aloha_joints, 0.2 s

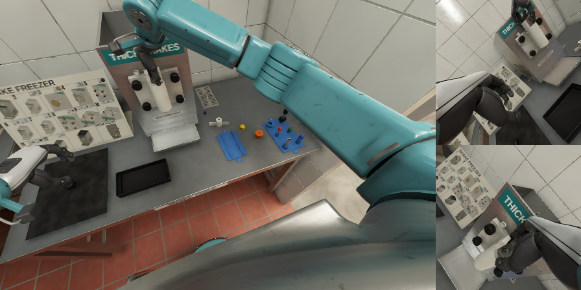R joints 88 6 -64 69 46 -81 40, 635 2 1056, 3 -1 -100, 97 25 2, 24, tips 15 19 124, 15 74 126, 7 43 74. L joints 32 80 -40 140 25 -53 64, 449 278 969, 31 -5 -95, -94 16 -31, 36, tips 16 -21 124, 24 -72 125, 6 -72 125. Torso joints 301. Base. Camera 138 -25 1345, 53 -20 -82, -35 -94 0
[0.555, 1.396, -0.702, 2.444, 0.434, -0.930, 1.110, 0.37, 0.016, -0.021, 0.124, 0.024, -0.072, 0.125, 0.006, -0.072, 0.125, 1.543, 0.106, -1.114, 1.204, 0.796, -1.416, 0.699, 0.25, 0.015, 0.019, 0.124, 0.015, 0.074, 0.126, 0.007, 0.043, 0.074, 0.301, 0.000, 0.000, 0.000]

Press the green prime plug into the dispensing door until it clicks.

[0.555, 1.397, -0.702, 2.444, 0.434, -0.930, 1.110, 0.37, 0.016, -0.021, 0.124, 0.024, -0.072, 0.125, 0.006, -0.072, 0.125, 1.552, 0.103, -1.109, 1.201, 0.801, -1.424, 0.696, 0.26, 0.015, 0.019, 0.124, 0.015, 0.074, 0.126, 0.007, 0.043, 0.074, 0.301, 0.000, 0.000, 0.000]
